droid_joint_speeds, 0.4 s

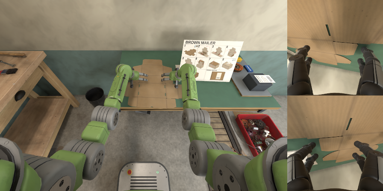R joints 7 25 30 43 40 -80 -78, 749 -205 36, 53 22 -82, -8 97 21, 100, tips 18 -58 147, 18 58 147, -18 57 147, -18 -57 147. L joints -9 26 34 35 32 -69 -74, 758 46 38, 55 -28 -79, 21 96 -20, 126, tips 18 76 146, 18 -74 147, -18 -74 147, -18 74 147. Torso joints 669. Base. Head 0 54. Camera 107 0 706, 58 0 -81, 0 -100 0

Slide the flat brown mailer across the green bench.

[-0.05, -0.23, 0.18, 0.15, 0.04, -0.20, 0.16, 0.19, 0.000, -0.002, 0.000, 0.000, 0.000, 0.000, 0.000, 0.000, 0.000, 0.000, 0.000, 0.000, 0.00, -0.27, 0.24, 0.15, 0.04, -0.23, 0.16, 0.00, 0.001, -0.003, -0.001, 0.000, 0.000, 0.000, 0.000, 0.000, 0.000, 0.000, 0.000, 0.000, 0.000, 0.000, 0.000, 0.000, 0.00, 0.00]
